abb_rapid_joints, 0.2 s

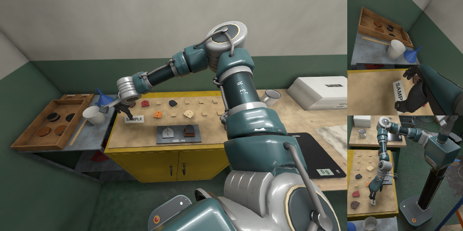R joints 108 28 -120 104 64 -43 65, 571 10 106, 0 0 -100, 90 43 -1, 69, tips 15 5 124, 24 89 126, 7 89 125, -10 40 66, -22 39 60. Torso joints 745. Base. Head -27 51. Camera 122 -38 561, 56 -29 -78, -45 -89 0
MoveAbsJ [107.9,28.4,-120.5,103.8,64.5,-43.5,65.4], vmax, fine, tool0;
g_MoveTo 68.8;
Set_thumb [14.7,5.0,124.5];
Set_index [23.7,88.6,125.5];
Set_middle [6.5,88.9,125.5];
Set_ring [-10.2,40.0,65.8];
Set_little [-21.6,39.3,59.6];
Set_torso [745.4];
Set_base [0.0,0.0,0.0];
Set_head [-27.0,50.8];

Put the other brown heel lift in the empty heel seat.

MoveAbsJ [106.7,24.8,-119.5,98.4,63.0,-52.3,79.1], vmax, fine, tool0;
g_MoveTo 69.1;
Set_thumb [14.7,4.7,124.5];
Set_index [23.7,88.8,125.5];
Set_middle [6.5,89.1,125.5];
Set_ring [-10.3,39.9,65.8];
Set_little [-20.8,39.4,59.2];
Set_torso [744.5];
